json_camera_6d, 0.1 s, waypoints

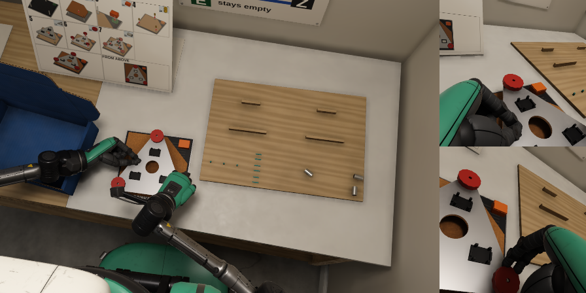R -118 120 1113, 0 30 95, 47 -84 26, 30, tips 14 23 124, 25 67 126, 6 68 125, -10 43 56, -22 42 51. L -237 45 1145, 74 45 49, -36 89 -28, 0, tips 16 -50 122, 17 -56 127, 6 -45 63, -10 -43 56, -22 -42 51. Base. Camera 1146, 0 -31 -95
{"right": {"position": [-0.118, 0.120, 1.113], "rotation": [-0.880, -0.452, 0.143, 0.474, -0.841, 0.261], "gripper": 0.030, "thumb": [0.014, 0.023, 0.124], "index": [0.025, 0.067, 0.126], "middle": [0.006, 0.068, 0.125], "ring": [-0.010, 0.043, 0.056], "little": [-0.022, 0.042, 0.051]}, "left": {"position": [-0.237, 0.045, 1.145], "rotation": [0.567, -0.031, -0.823, -0.356, 0.892, -0.278], "gripper": 0.000, "thumb": [0.016, -0.050, 0.122], "index": [0.017, -0.056, 0.127], "middle": [0.006, -0.045, 0.063], "ring": [-0.010, -0.043, 0.056], "little": [-0.022, -0.042, 0.051]}, "base": [0.000, 0.000, 0.000]}

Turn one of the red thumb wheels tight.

{"right": {"position": [-0.118, 0.119, 1.114], "rotation": [-0.880, -0.451, 0.147, 0.475, -0.839, 0.266], "gripper": 0.034, "thumb": [0.013, 0.019, 0.124], "index": [0.025, 0.070, 0.126], "middle": [0.006, 0.070, 0.126], "ring": [-0.011, 0.043, 0.056], "little": [-0.021, 0.041, 0.052]}, "left": {"position": [-0.239, 0.050, 1.156], "rotation": [0.584, -0.031, -0.811, -0.352, 0.891, -0.287], "gripper": 0.000, "thumb": [0.021, -0.084, 0.100], "index": [0.026, -0.009, 0.096], "middle": [0.006, -0.045, 0.062], "ring": [-0.010, -0.043, 0.055], "little": [-0.022, -0.041, 0.051]}, "base": [0.000, 0.000, 0.000]}
